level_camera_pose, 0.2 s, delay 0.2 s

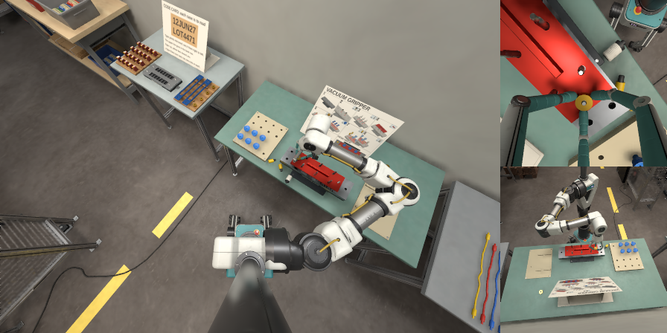R 264 846 380, 0 100 0, -96 0 26, 26, tips 0 -19 199, 17 10 200, -17 10 200. Base. Camera 953, 0 93 36, 100 1 0
R566712345500600500404500526026t500500500i500500500m500500500 B500500500

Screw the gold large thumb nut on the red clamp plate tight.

R566712345500600500405500531008t500513495i482489494m516492494
